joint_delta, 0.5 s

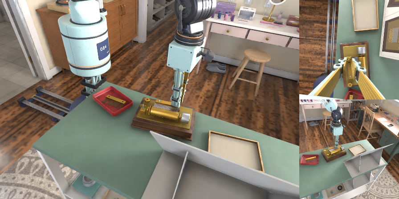R joints 29 45 95 0 40 156, 759 -396 100, 0 0 -100, -8 -100 0, 19. Torso joints 165. Base. Camera 873 -965 576, -29 71 -65, 91 41 4

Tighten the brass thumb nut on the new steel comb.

R500500500500500479510 B500500500
